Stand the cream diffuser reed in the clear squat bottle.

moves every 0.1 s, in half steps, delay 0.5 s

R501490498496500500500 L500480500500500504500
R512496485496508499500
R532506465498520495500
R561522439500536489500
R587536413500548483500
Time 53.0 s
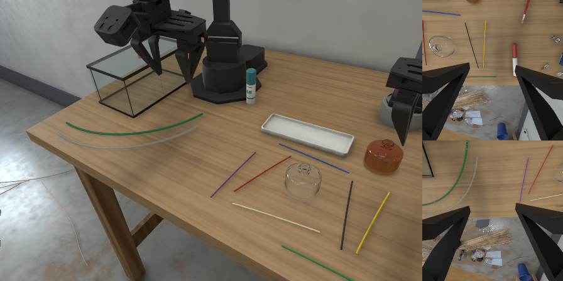C539 R476570375500600501582501442066 L564577323502600500581499442066

R604544397501558479500
R610550391501564475490
R608550391501568475500
R605552394501570475482
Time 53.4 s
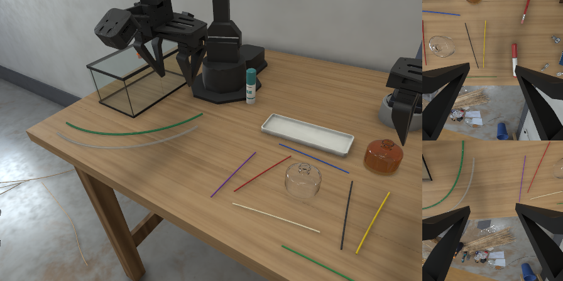C539 R480572372503600502575499434066 L565577323502600500581499442066

R599552400501570475500
R592552406501570475490
R582552415499572474500
R573552423500572472490
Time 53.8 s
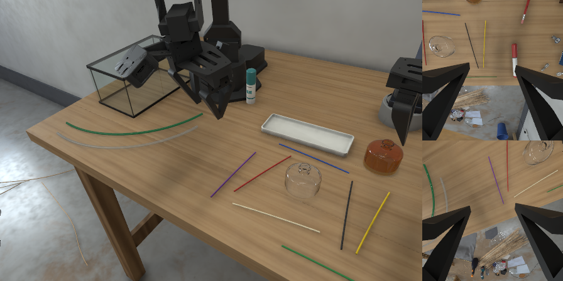C539 R496581356515599502546495411056 L565577323502600500581499442066

R561554433500572472500
R550556444501572473500
R538556461502562477500
R527550474499544485500
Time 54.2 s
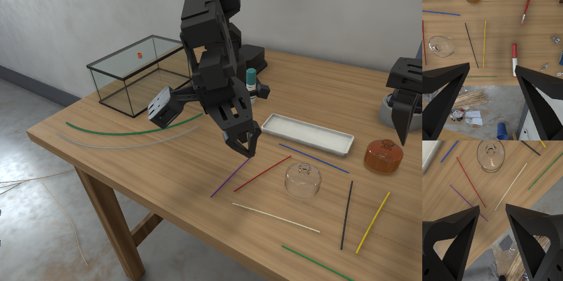C539 R510592342528596496505494400037 L565577323502600500581499442066

R518536485499524491500
R512522491
hold
hold
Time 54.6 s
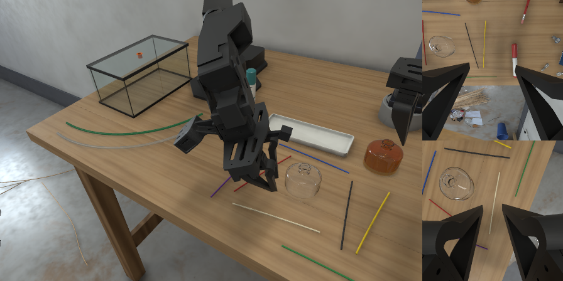C539 R519602333537591485465499406028 L565577323502600500581499442066

hold
hold
R507508498497502497500
R508524501495502496500
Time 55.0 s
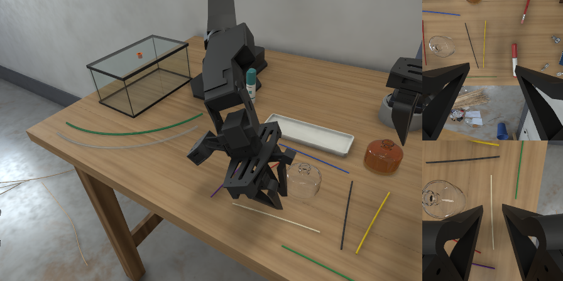C539 R520608332539590481455500410028 L565577323502600500581499442066

R508540503493502495500
R506544502
R502540501
R501534498497504497490
R499524497
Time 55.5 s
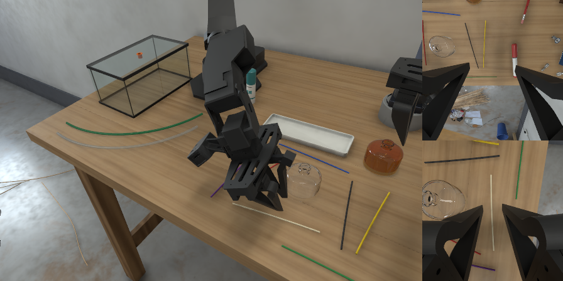C539 R521609332539590481455500411028 L565577323502600500581499442066

R497514497
R495504496498502499500
hold
hold
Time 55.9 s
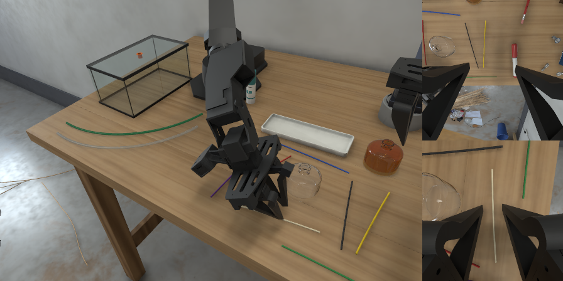C539 R521617333540589479455499411028 L565577323502600500581499442066

hold
hold
R495500496498502499483
hold
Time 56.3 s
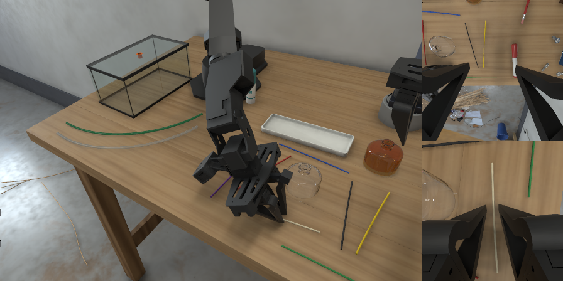C539 R521619333541589478454499411017 L565577323502600500581499442066

hold
R502500501
R502482501497494501500
R500448500492484504500
R498424495482470504500
R494410481464454504500
R489406466448444502500
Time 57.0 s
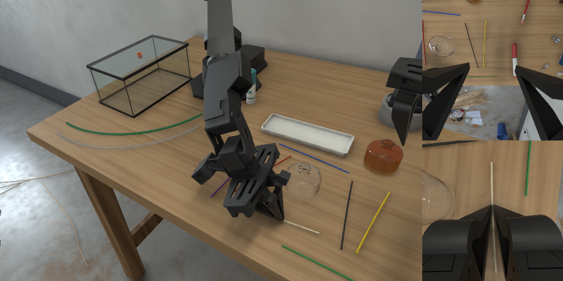C539 R521619332541588477453499412002 L565577323502600500581499442066

R486416463442442500500
R486422467440442501500
R491420471439444503500
R496418477436446506500
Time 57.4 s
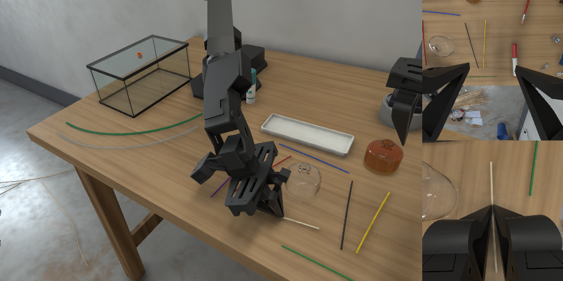C539 R521618334541589481460499408002 L565577323502600500581499442066

R499420485435448508500
R501422492435450510500
R501420498434452512500
R503418503432454516500
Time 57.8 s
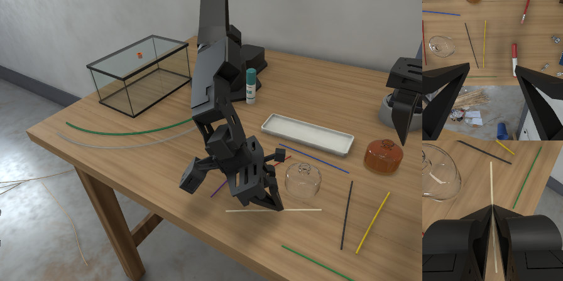C539 R519611331548584474493474404002 L565577323502600500581499442066

R505418510432456518500
R506420517431458519500
R509422522432460522500
R509424529431462526500
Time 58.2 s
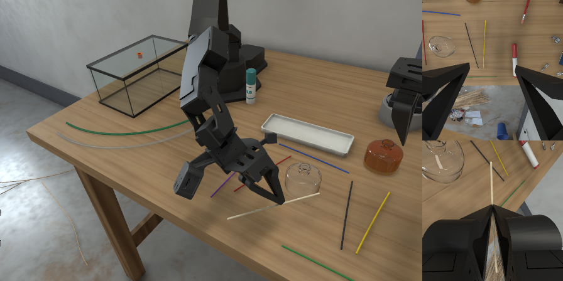C539 R519603329555575464529442424002 L565577323502600500581499442066

R512428532432464528500
R514432537431466530500
R516436542433466533500
R521442546432468535500
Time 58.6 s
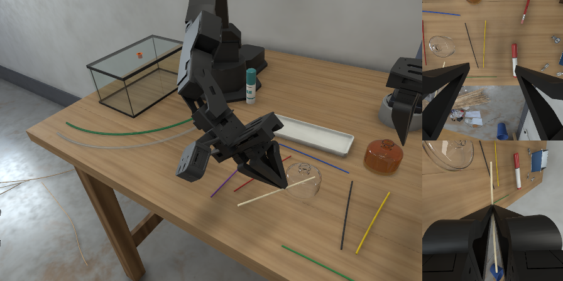C539 R520595331559567455553425460002 L565577323502600500581498442066

R527446548433470537500
R528452551434472540500
R528456551435472542500
R528464551438474546500
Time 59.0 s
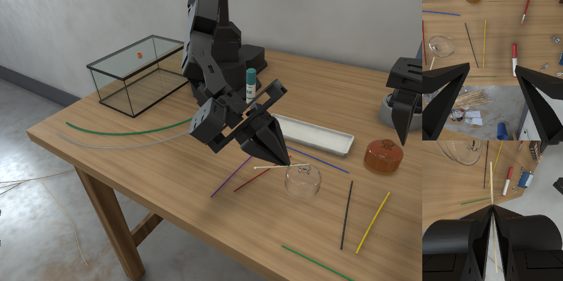C539 R522588337560559446571429501002 L565577323502600500581498442066

R529474549440476548500
R530486541449482541500
R523496530462488529500
R515500518478494513500
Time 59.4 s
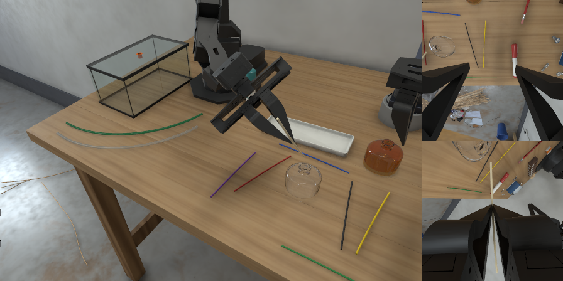C539 R525584344559553439580450534002 L565577323502600500581498442066

R505496508
R503490503494502500500
hold
hold
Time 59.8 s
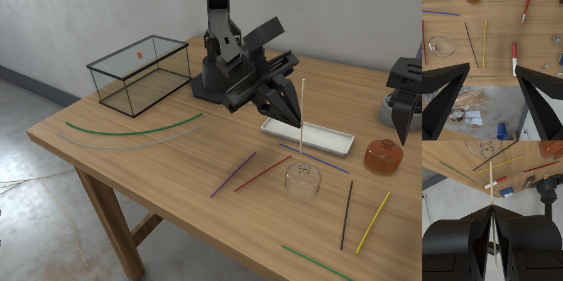C539 R531582352555547431580492559002 L565577323502600500581498442066

hold
hold
R506488483
R509490469
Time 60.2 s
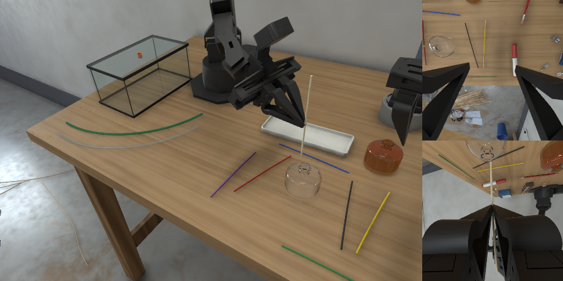C539 R531584354555545430579499561002 L565577323502600500581498442066

R511496466
R510504472
R507512486496498499500
R505520498499498497500
R502526501
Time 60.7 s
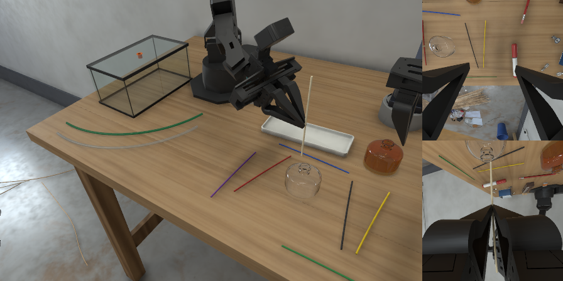C539 R532584354554545429580499560002 L565577323502600500581498442066

R501532503
R499538497
R499542497
R499544497
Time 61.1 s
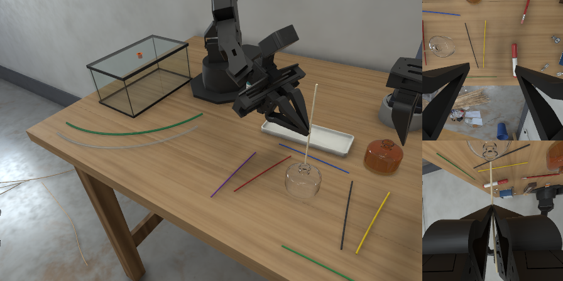C539 R533587350554545429579500561002 L565577323502600500581498442066

R501540498
R501530498499504497500
R501518498
hold
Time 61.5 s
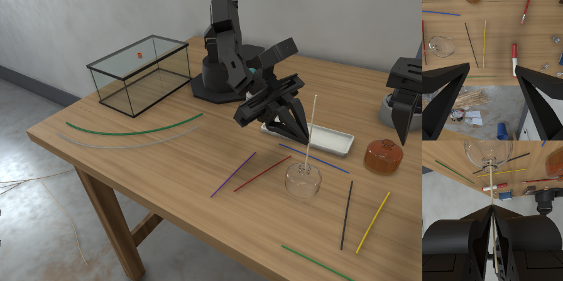C539 R533593351555545430579499562002 L565577323502600500581498442066

hold
hold
R504496500
R504496500498498499518
